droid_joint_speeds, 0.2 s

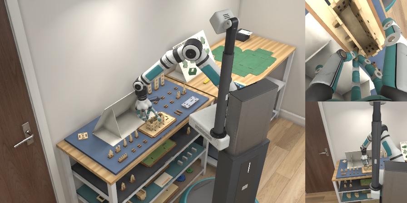R joints -43 35 101 3 51 -68, 426 352 91, -14 -6 -99, -31 95 -2, 3, tips 0 -9 146, 89 -29 145, 6 7 147, -6 8 147, -97 -31 142. Torso joints 697. Base. Camera -1073 1237 1461, 69 -43 -58, -54 -84 -1

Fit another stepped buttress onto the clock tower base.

[0.01, 0.02, 0.00, 0.00, -0.02, -0.01, 1.00, 0.000, 0.000, 0.000, 0.000, 0.000, 0.000, 0.000, 0.000, 0.000, 0.000, 0.000, 0.000, 0.000, 0.000, 0.000, 0.000, 0.000, 0.000, 0.00]
